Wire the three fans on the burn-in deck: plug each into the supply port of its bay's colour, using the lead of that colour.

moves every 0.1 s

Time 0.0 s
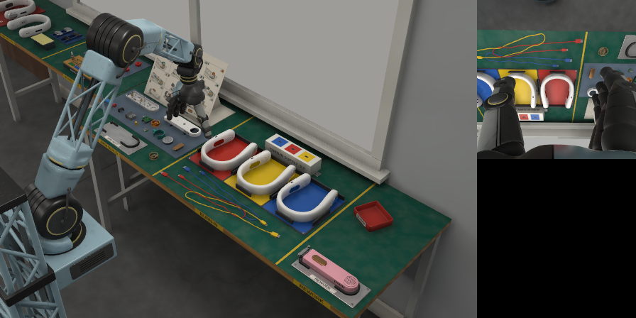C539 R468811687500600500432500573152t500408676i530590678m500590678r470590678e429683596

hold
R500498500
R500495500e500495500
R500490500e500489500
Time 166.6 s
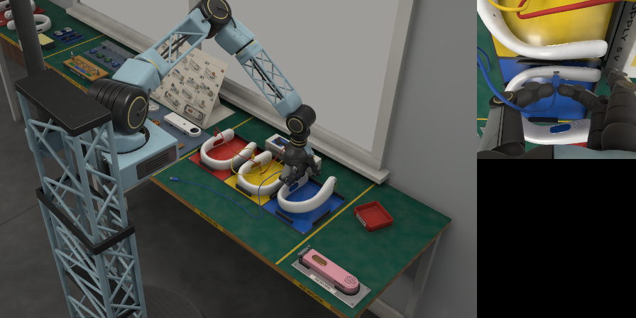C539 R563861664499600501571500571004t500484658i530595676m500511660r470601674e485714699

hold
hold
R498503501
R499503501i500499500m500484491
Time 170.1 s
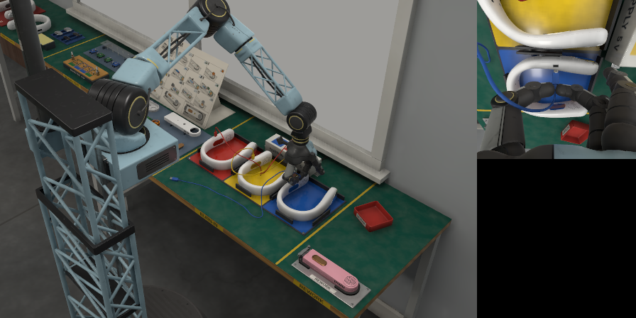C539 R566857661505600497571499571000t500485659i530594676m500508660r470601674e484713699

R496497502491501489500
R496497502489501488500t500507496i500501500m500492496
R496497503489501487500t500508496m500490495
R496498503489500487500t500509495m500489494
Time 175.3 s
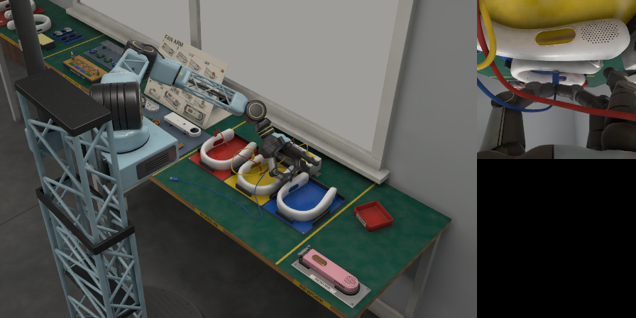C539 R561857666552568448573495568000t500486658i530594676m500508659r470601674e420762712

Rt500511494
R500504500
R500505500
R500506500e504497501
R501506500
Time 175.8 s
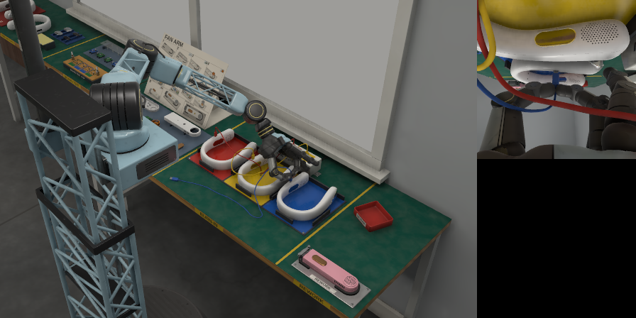C539 R561857666552568448573495568000t500486658i530594676m500508659r470601674e421760712

R501507500
hold
R500506500
hold
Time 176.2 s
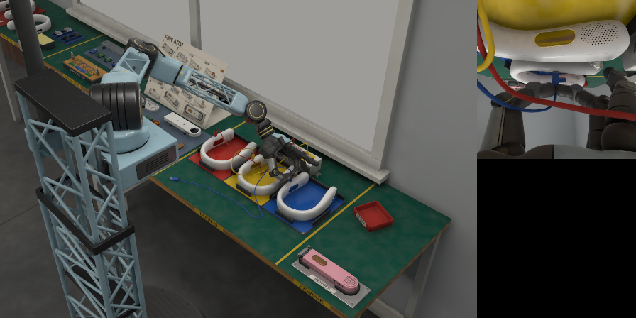C539 R561857666552568448573495568000t500486658i530594676m500508659r470601674e421760712

hold
R500507500t500511494m500483491
R500508499t500512493
R500509499
R501510499
R501511499
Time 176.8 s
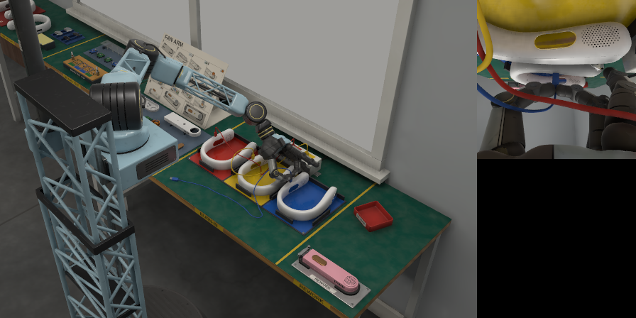C539 R561858666552568448573495568000t500486658i530594676m500508658r470601674e421761712

hold
R500509500
hold
hold
R500506500t500510495i500504499m500486493r500508495
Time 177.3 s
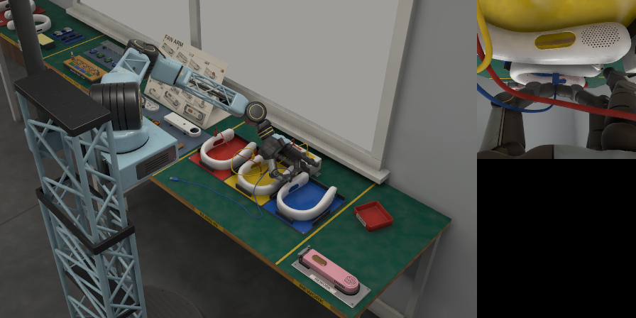C539 R561858666552568448573495568000t500486657i530594676m500508658r470601674e421761712

R500504500t500502497i500515492m500497497r500509494
R500502500t500492501i500520488m500510501r500516489
R500499500t500489502i500523485m500515502r500520484
R502489498t500489502i500518487m500515503
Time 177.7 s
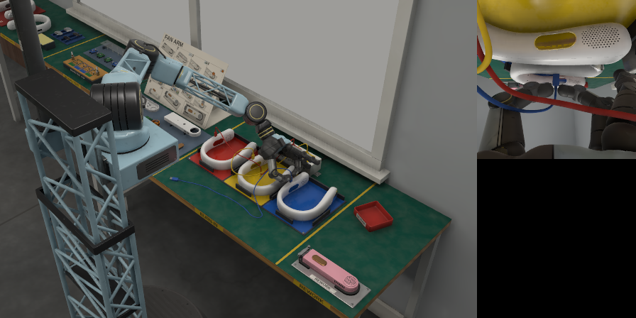C539 R561858666552568448573496568011t500481658i530609668m500515659r470614666e421761712

R504477498500500500500t500494500i500513491m500509501r500510491e503481504
R504465498i500514489m500503500r500507494e503470506
R502457497t500500499i500505496e500465506
R499450498499498502500i500502498m500499500r500504497
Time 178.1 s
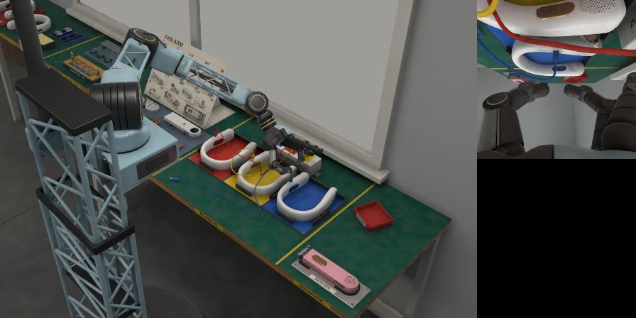C539 R562844665552568448573496568025t500475658i530625656m500523660r470622659e422749714

R495448501498496505500r500502498
R486455502495491511500i500499501r500501499e488462502
R478464503492486517500i500502498e483472500
R473475504491482520500r500501499e485465499
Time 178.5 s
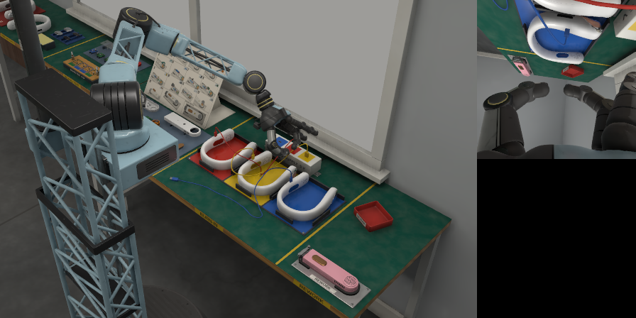C539 R556825666548573451563511577024t500475658i530623658m500523660r470624657e417732715

R473483504492481521500i500502498e494454498
R473490504493480522500e501449496
R472494504493479521500e503450494
R471497505494478521500e507449491
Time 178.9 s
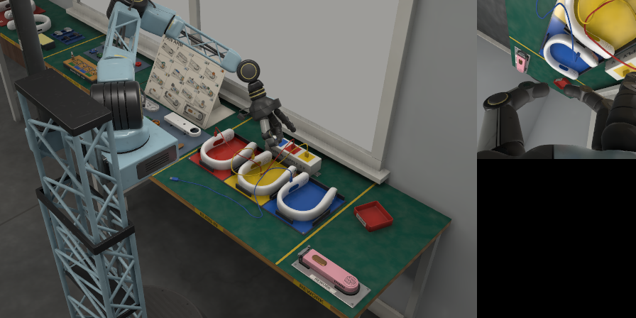C539 R544820668539581456529535589024t500475658i530623658m500523660r470625657e416710714

R472498505494478520500e508452490
R473499504495477520500
R472500504496477520500
R472501504498477519500
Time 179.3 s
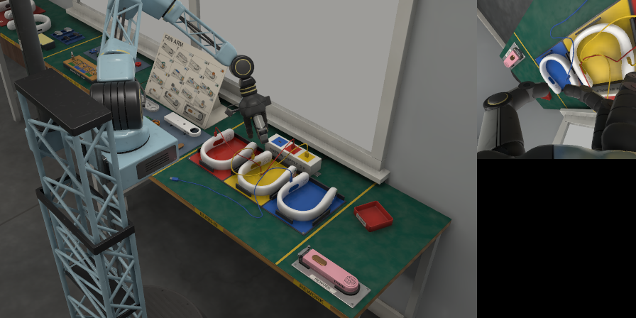C539 R532819670528587461484545588024t500475658i530623658m500523660r470625657e420689708

R472501504498476519500
R472502505499476519500
R472503504500476518500e524460480
R472503504501475517500e526461478
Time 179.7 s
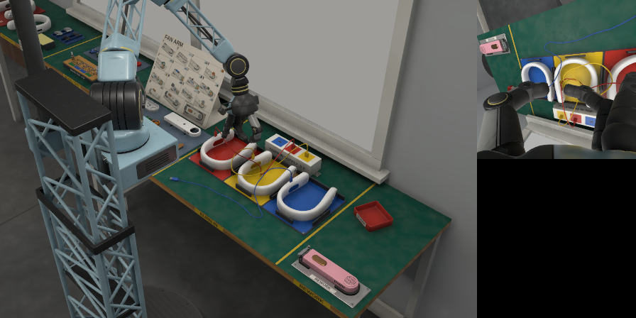C539 R519820672517593467442536573024t500475658i530623658m500523660r470625657e428672701

R472503504502474517500e527465478
R472504504502474516500e528469478
R473504504503475516500e530473478
R473504504504474516500e532475478
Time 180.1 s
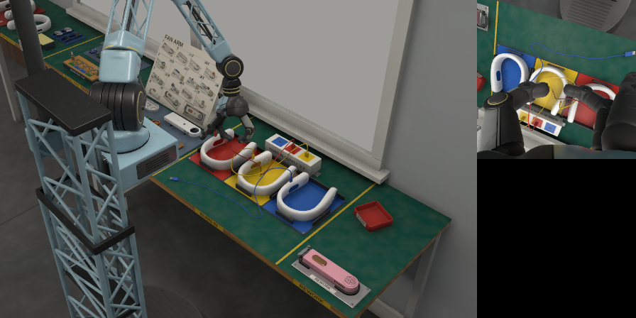C539 R506822674506596474412517544024t500475658i530623658m500523660r470625657e439659692

R472505504505474515500e534478477
R472506504506474514500
R472506504507474514500
R472506504508474513500
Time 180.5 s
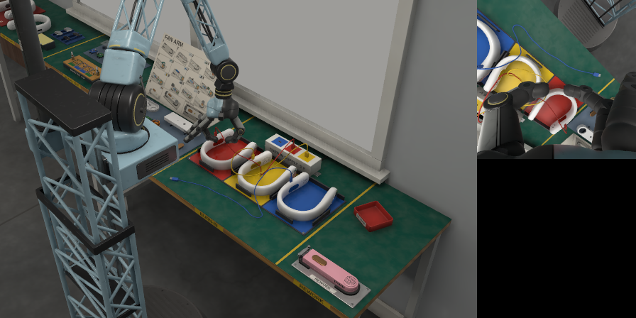C539 R492825676493598483400493501024t500475658i530623658m500523660r470625657e456649680

R472508503508473513500
R473508504509473512500
R473509504510474512500e547498476
R473510503511474511500e550502475
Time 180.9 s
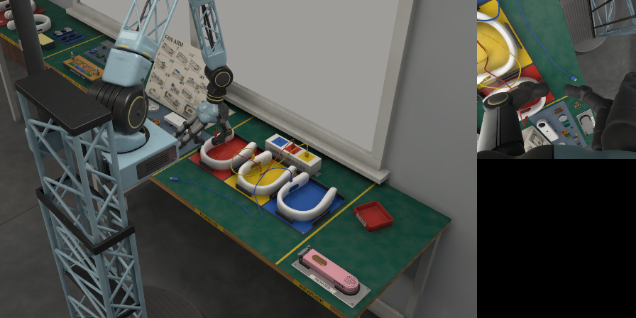C539 R481829678484598490409481464024t500475658i530623658m500523660r470625657e468648673

R473511503511475510500e549507477
R473513504512475510500e546513482
R473515504513475510500e543518486
R474519503513476509500e544524488
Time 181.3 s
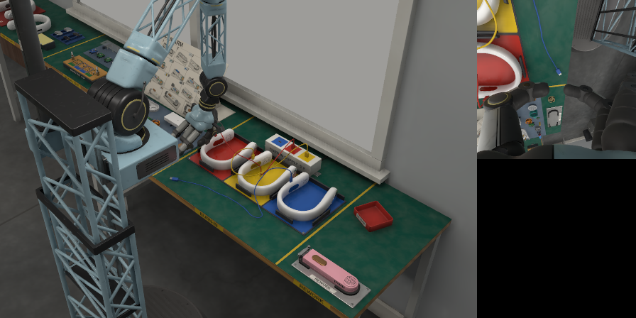C539 R469834680473596498433479429024t500475658i530623658m500523660r470625657e486653667

R474523503514477508500e548531488
R477528503513479507500e551540489
R482535502511483505500e552549491
R485540502509487504500e549556492
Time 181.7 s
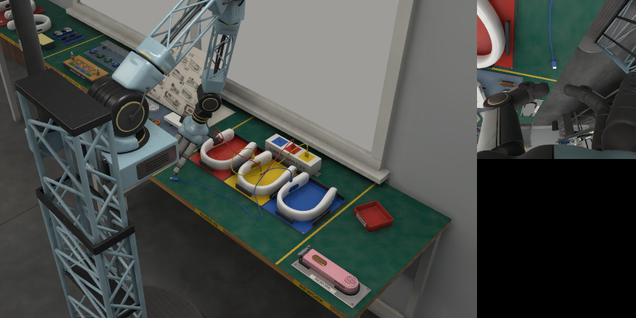C539 R459846682464593504461489409024t500475658i530623659m500523660r470625657e505669664

R490543501506492503500e543557493
R495541500503497501500
R499532500
R500522500501500500500
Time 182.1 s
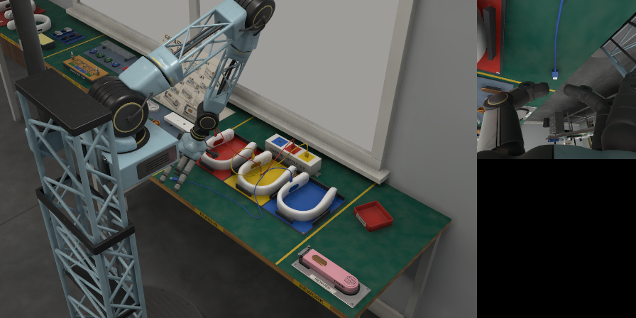C539 R457863682461592506469493405024t500475658i530623659m500523660r470625657e519690663

R500511499
hold
R500500500
hold
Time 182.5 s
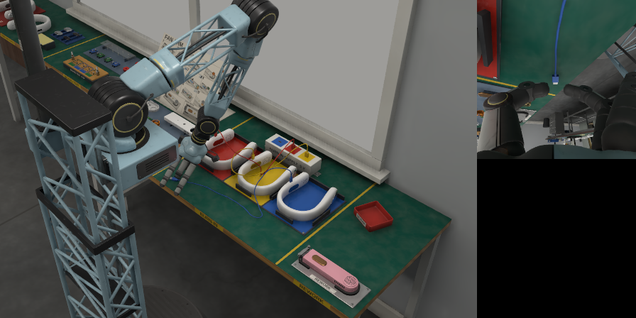C539 R457866682461592507469494405024t500475658i530623659m500523660r470625657e521694662

hold
hold
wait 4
R499502500
R498504500
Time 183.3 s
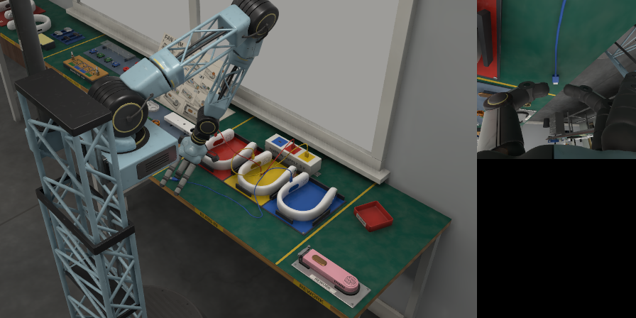C539 R456866682461592507469494405024t500475658i530623659m500523660r470625657e521695662

R498505501
R498505501500499500500
R497505500
R497504500
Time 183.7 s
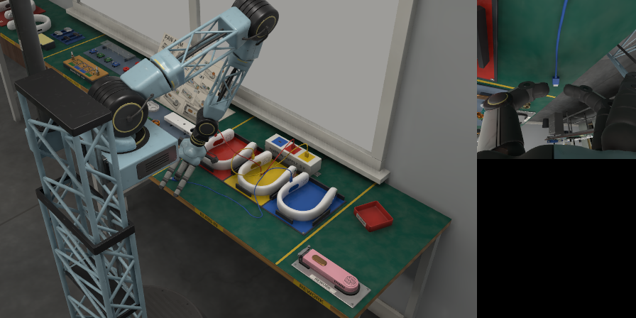C539 R455868682461592506470494405024t500475658i530623659m500523660r470625657e521697663

R498504500500499500500
R498504501
R498505501
R498505501
